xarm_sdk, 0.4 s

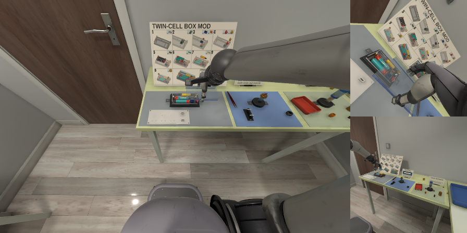R 485 -106 124, 1 0 -100, 100 0 1, 65, tips 13 0 105, 20 78 105, 5 78 105, -8 36 47. Base. Camera 123 -1 457, 58 1 -82, 1 -100 0
arm.set_servo_cartesian([485.4, -105.9, 124.3, 179.2, 0.1, 90.3])
arm.set_gripper_position(688)
arm.move_thumb(13.0, 0.3, 104.6)
arm.move_index(19.8, 78.0, 105.1)
arm.move_middle(5.0, 78.4, 105.3)
arm.move_ring(-8.4, 35.7, 46.8)
base.move(0.0, 0.0, 0.0)

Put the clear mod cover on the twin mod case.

arm.set_servo_cartesian([496.1, -94.0, 113.1, 179.2, 0.1, 90.3])
arm.set_gripper_position(536)
arm.move_thumb(13.5, 13.1, 105.3)
arm.move_index(19.2, 70.5, 105.4)
arm.move_middle(4.9, 72.8, 105.2)
arm.move_ring(-8.4, 35.8, 46.7)
base.move(0.0, -0.1, 0.0)
